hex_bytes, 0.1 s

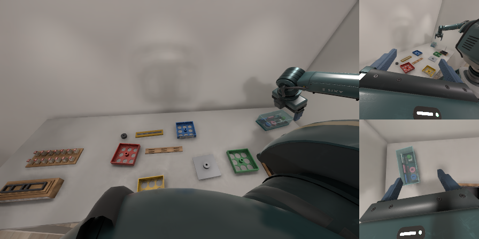R 489 371 430, 54 82 17, 29 1 -96, 91. L -422 204 40, 72 7 69, 69 7 -72, 110. Base. Head -25 45. Camera 535, 0 71 71, 100 0 0

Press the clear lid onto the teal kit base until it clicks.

7F28127EB8008008002CC800800800800800800000800800800800800
